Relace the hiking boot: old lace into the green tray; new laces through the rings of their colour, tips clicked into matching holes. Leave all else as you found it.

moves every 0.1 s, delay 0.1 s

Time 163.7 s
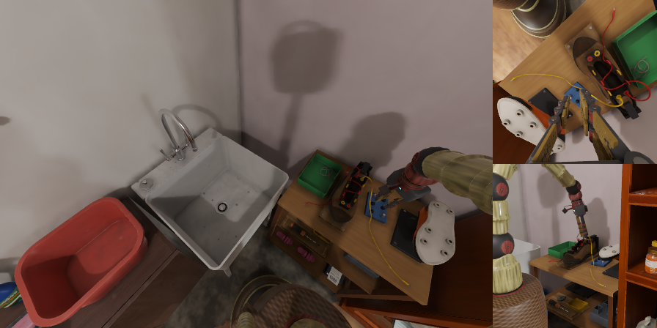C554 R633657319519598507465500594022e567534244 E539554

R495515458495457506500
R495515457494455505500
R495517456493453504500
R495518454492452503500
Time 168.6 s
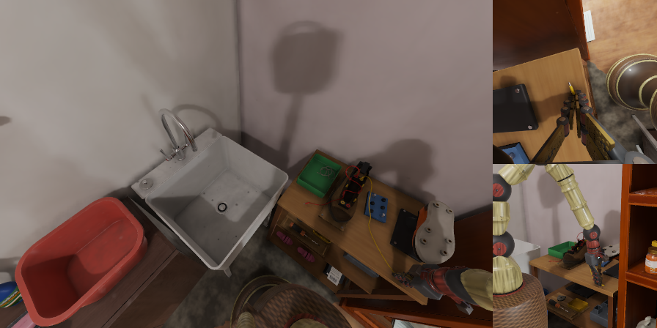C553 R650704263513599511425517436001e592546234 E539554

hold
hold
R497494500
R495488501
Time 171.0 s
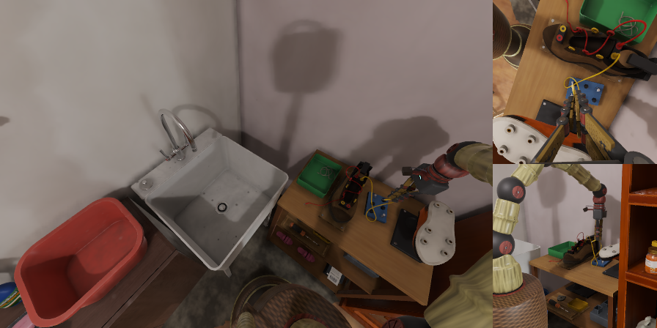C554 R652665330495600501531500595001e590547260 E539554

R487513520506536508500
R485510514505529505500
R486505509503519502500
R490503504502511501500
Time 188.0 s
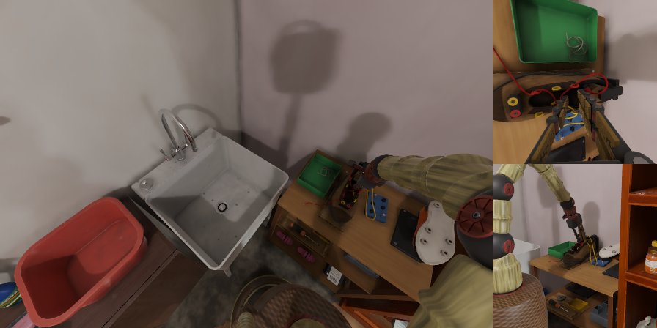C554 R628674352527591532556458571028e571542260 E539554

R497497496500500501491
R497490495
R498483494500499500500
R500480492498495501500
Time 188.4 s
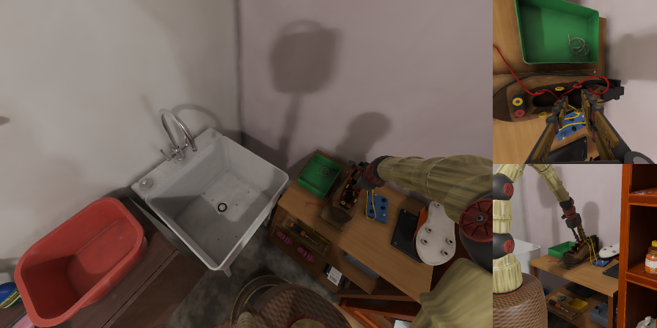C554 R626673350526591532557458571028e570541258 E539554

R502482490494489504500
R506486488488480507500
R509489488484473509500
R510490488482469508500
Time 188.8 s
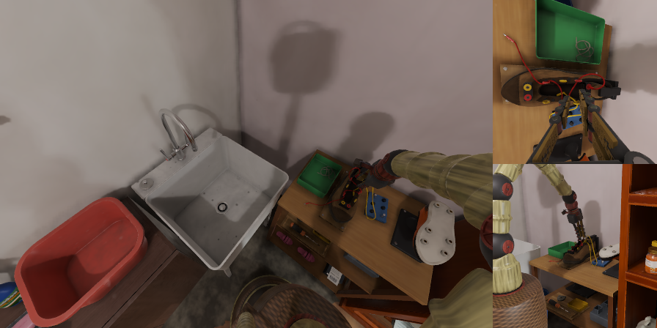C553 R627667348520593530550464579020e571539256 E539554

R509491487481467506500
R508494486482465503500
R508498485486463500500
R508504483492459499500
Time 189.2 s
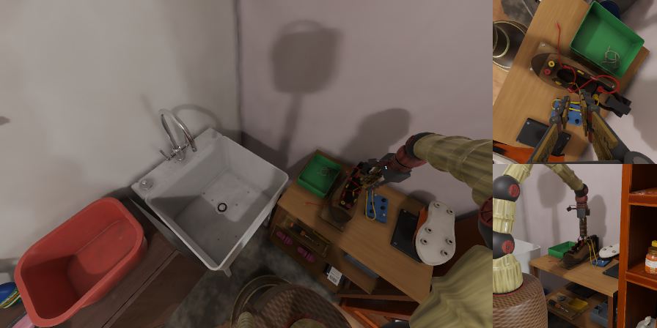C554 R630663343502600510512490599020e578543262 E539554

R507507482497456499500
R507509482499454500500
R507509483500454500500
R507510484500454500500
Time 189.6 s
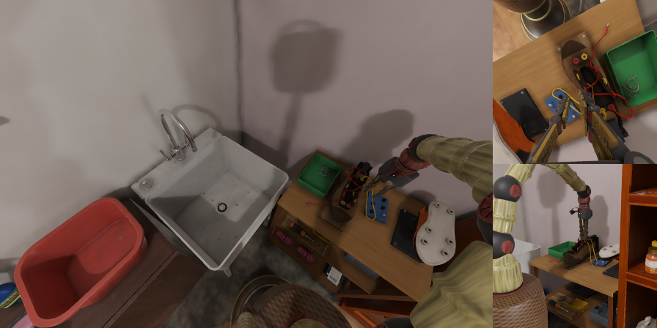C554 R633666337500600500454500589020e580544262 E539554

R506511485500455499500
R504514487500461499500
R503516491500469500500
R502516495500479500500
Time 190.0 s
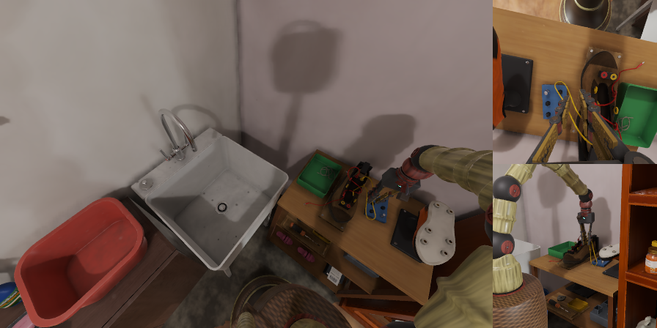C554 R635671331500600500410500543020e582544261 E539554

R501513498500487500500
R500507498
hold
hold
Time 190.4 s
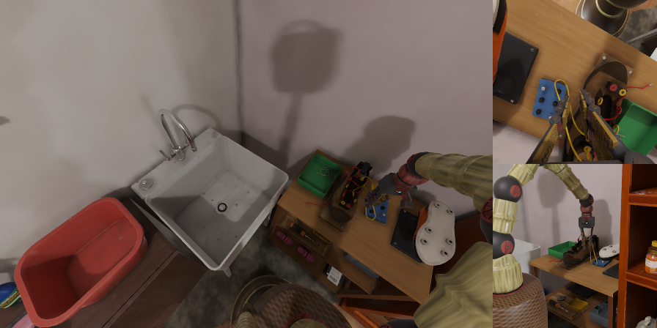C554 R636678329500600500401500516020e583546262 E539554

hold
hold
hold
R500498500
hold
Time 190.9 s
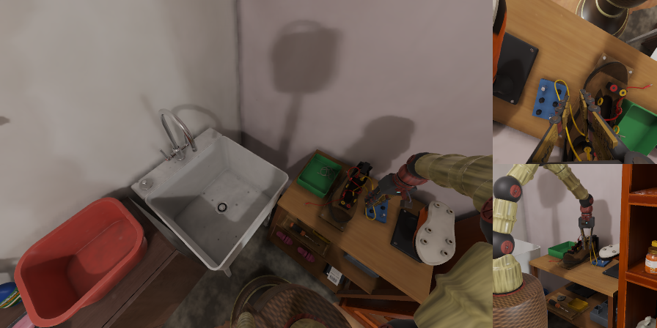C554 R636677329500600500401500517020e583546263 E539554

hold
hold
R503502501500496500497
R506507505500493500500
R509513509500489500500
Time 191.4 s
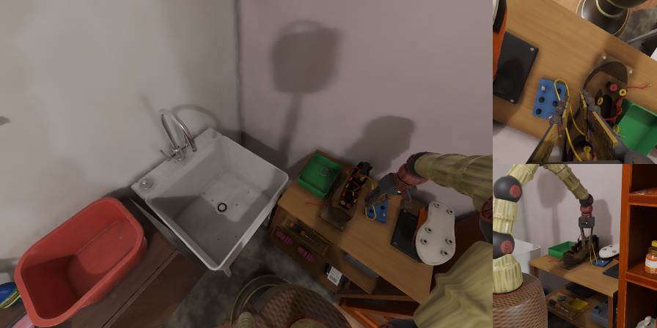C554 R637678330500600500401500515020e584547263 E539554

R510515511500486500500
R508516509500488500500
R506515506501493499500
R503515502501497499500
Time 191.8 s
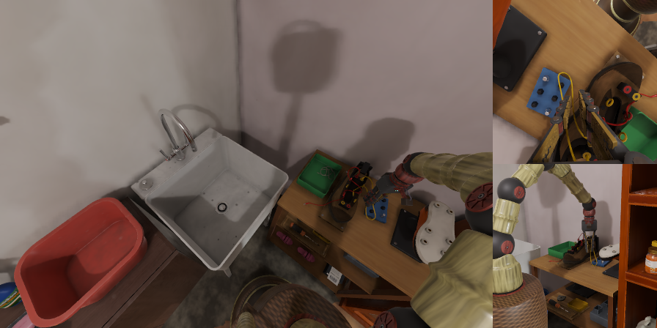C554 R640683334500600499400500499017e588552268 E539554

R502514500
R501510500
R501507500
hold
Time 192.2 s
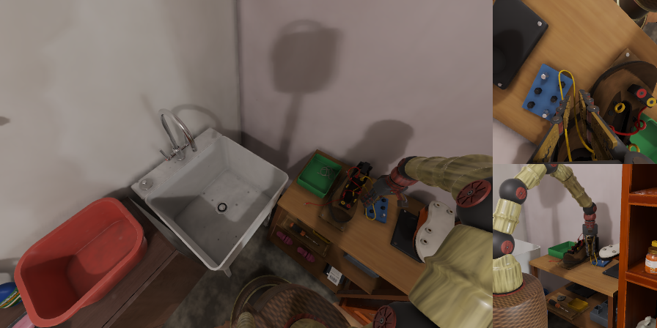C554 R641690335500600500400500495017e590555271 E539554

hold
hold
R500499498500500500483
hold
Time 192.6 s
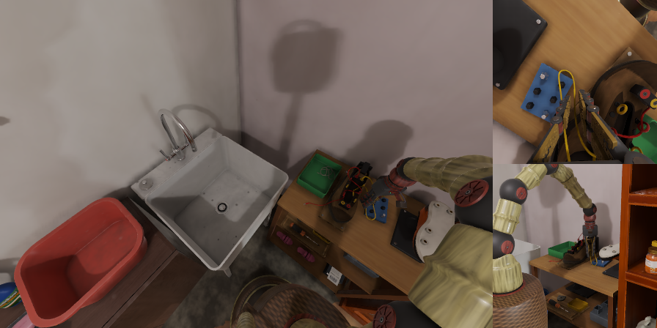C554 R641692335500600500400500495017e590556271 E539554

hold
R500498499
hold
hold
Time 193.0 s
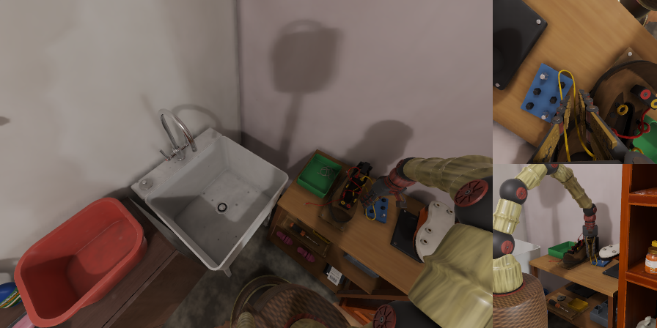C554 R641692335500600500400500495015e590556272 E539554

hold
hold
hold
hold
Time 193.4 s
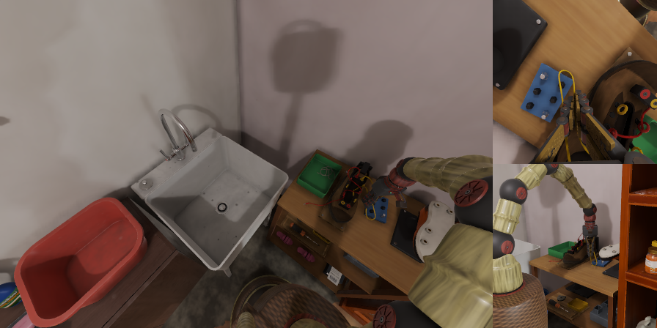C554 R641692335500600500400500495001e590556272 E539554

hold
hold
R499498495
R497498492
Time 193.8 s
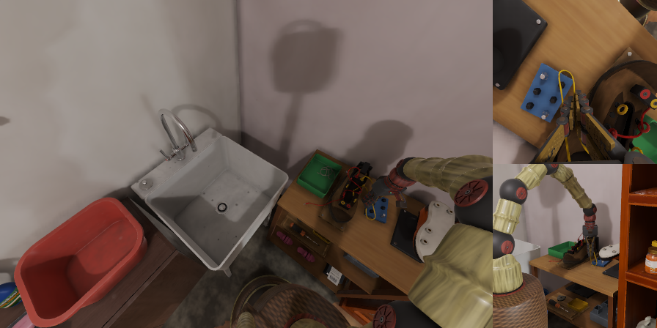C554 R641692335500600500400500495001e590556272 E539554

R495497487
R495497485
R495498484
R495499485
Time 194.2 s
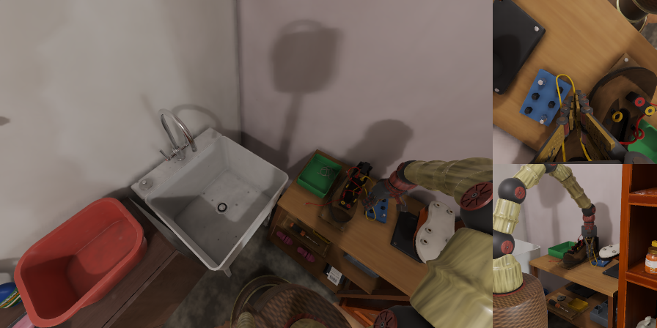C554 R639691331501600500400501495001e589553269 E539554

R496500486
R497501487
R497502487
R497502488
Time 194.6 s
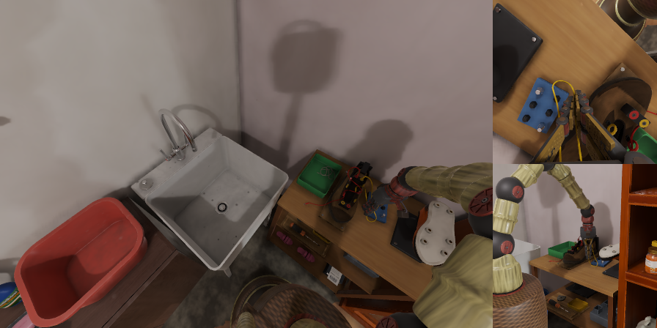C554 R638692326500600500400500495001e588552266 E539554

R498501490
R498501492
R499499495
hold
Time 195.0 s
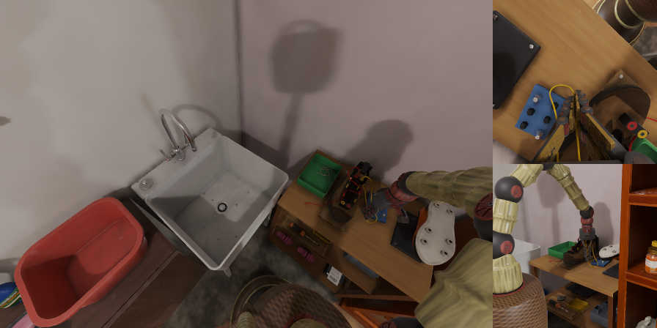C554 R637693322500600500400500495001e588551265 E539554

hold
hold
R500500497
R501501496
R501502494
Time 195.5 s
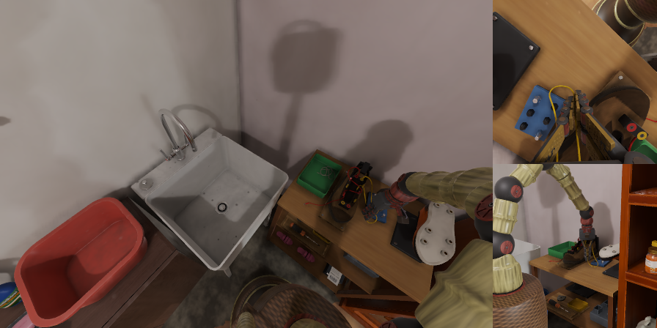C554 R637693321500600500400500495001e588551264 E539554

R501503493
R500503492
R500501494
hold
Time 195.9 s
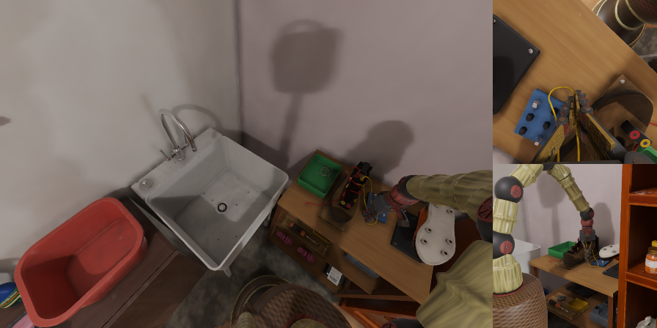C554 R637695319500600500400500495001e588551264 E539554

hold
R500499499
hold
R500499499500500500514
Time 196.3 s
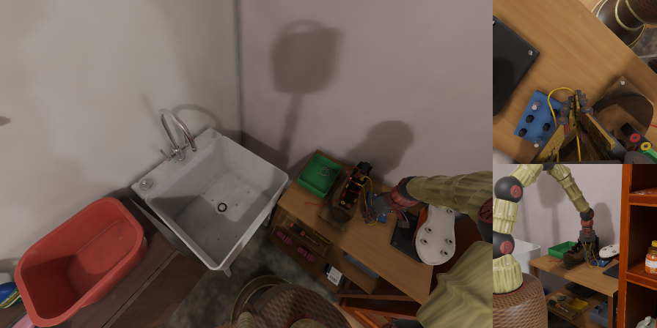C554 R637695319500600500400500495001e588551264 E539554

hold
hold
R500498499
hold
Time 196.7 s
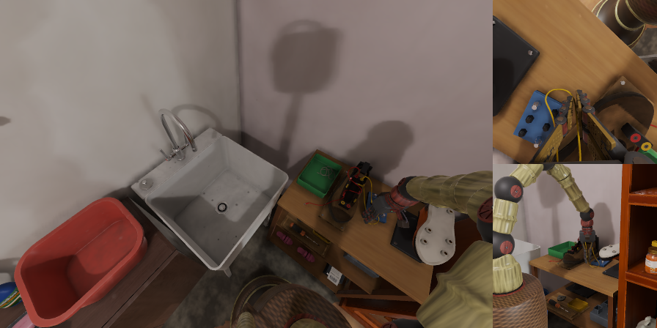C554 R637696319500600500400500495006e588551264 E539554

hold
R500497499
R500493499
R500486499500501500504
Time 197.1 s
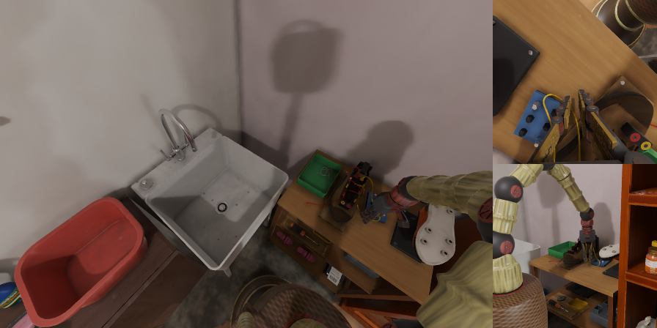C554 R637695319500600500400500495015e588551264 E539554

R499477501500508500500
R499469503500517500500
R499464508501532500500
R498462511501544500500
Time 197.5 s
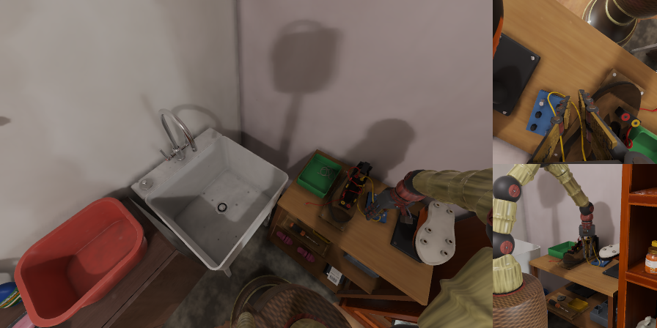C554 R637685320501600500401501512016e585547261 E539554

R497463513500551501500
R498463514500553501500
R497467516502553502500
R495472519505552503500
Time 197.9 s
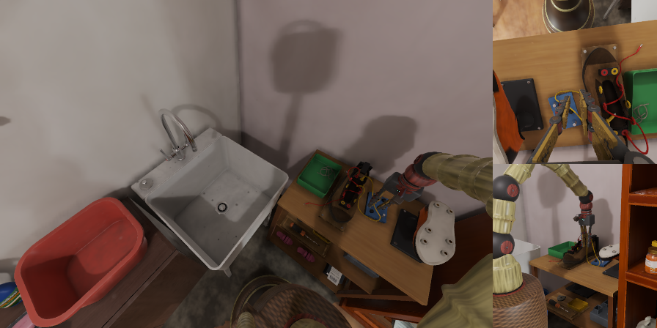C554 R636671326500600500434500575019e581543258 E539554

R493481524509551503500
R491489528512549503500
R489495530515548501500
R488496530516547499500
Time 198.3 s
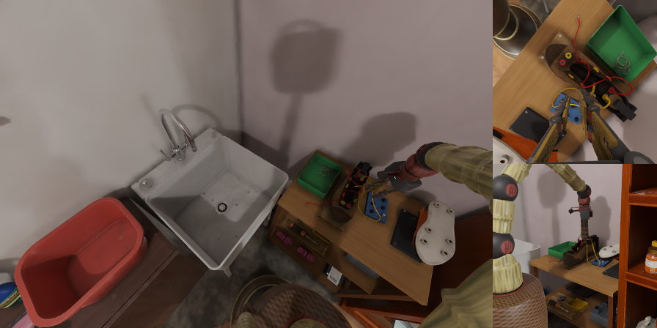C554 R633664336500599511491489599019e578541257 E539554

R489499525516540496500
R492502519514533494500
R495506513512525494500
R497507509510518495500
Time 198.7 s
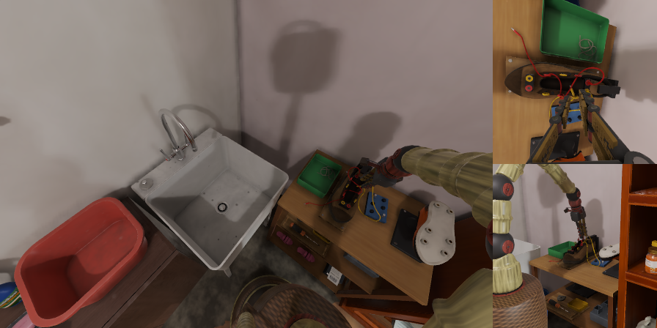C554 R629665347519594528549466580019e572539255 E539554

R499505504507510496500
R499501500504504498500
hold
R500499498
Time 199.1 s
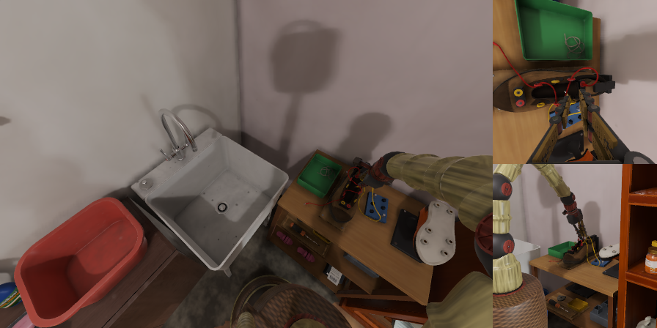C554 R629667349527591533557458570019e569539255 E539554

hold
hold
hold
R500499500500500500493
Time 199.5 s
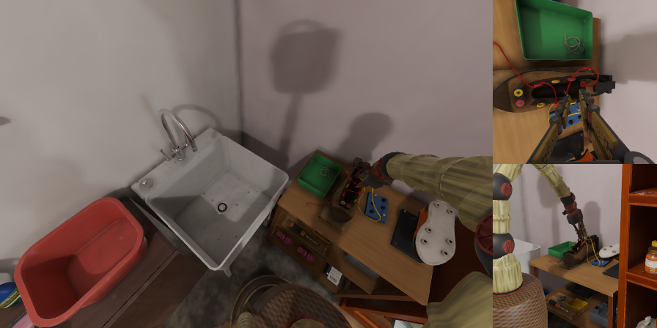C554 R629667349527591533557458570019e569539255 E539554

R501501501
R502503502
R502504502
R502504502
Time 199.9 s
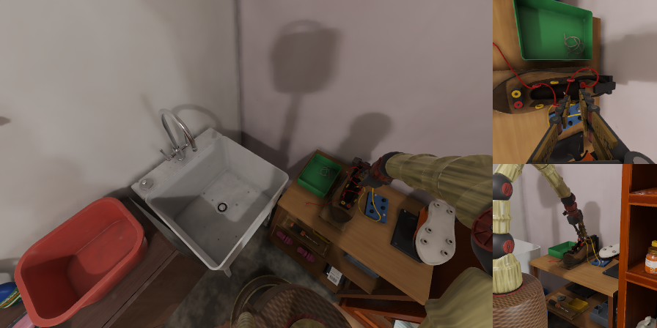C554 R629668350527591533557458571019e570540256 E539554

R502505502
R502506501500500500505
R502506501
R501503500
